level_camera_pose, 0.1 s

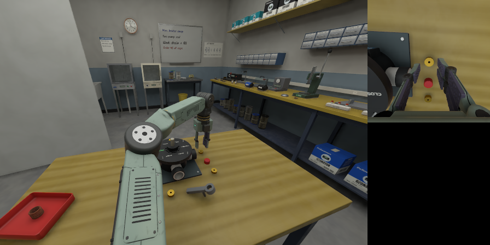R 96 406 585, -1 100 -1, 95 1 32, 39. Base. Camera 468, 0 43 90, 100 0 0
R524602396499600499595501532039 B500500500

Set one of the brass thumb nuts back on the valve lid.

R524605396500600500593500537039
